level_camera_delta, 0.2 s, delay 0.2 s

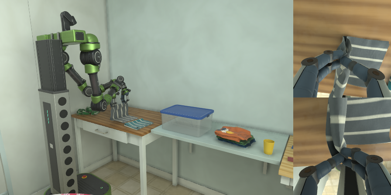R -345 480 1995, -7 100 6, 75 9 -65, 0, tips 0 -5 141, 12 6 144, -12 6 145. L -231 480 2127, -4 100 8, 75 8 -65, 0, tips 0 5 141, 12 -6 144, -12 -8 145. Base. Camera 1400, 0 20 98, 100 2 0

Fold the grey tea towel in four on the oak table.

R531528473508499510500t500516491i500485493m500485493 L531528473509500505500t500485492i500513494m500516493 B500500500
